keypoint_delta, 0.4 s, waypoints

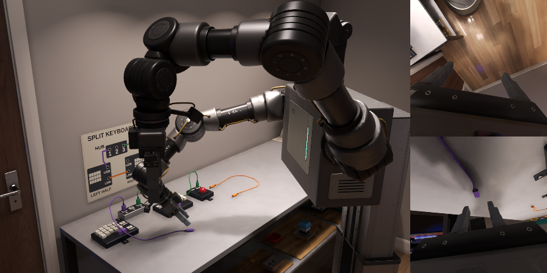R -76 761 1330, 63 77 11, -17 0 98, 41. L -100 321 705, 0 100 0, 8 0 -100, 110. Base. Camera 816, 0 30 95, 100 0 0

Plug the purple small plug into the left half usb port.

R507539500498499518503499485 L500500500
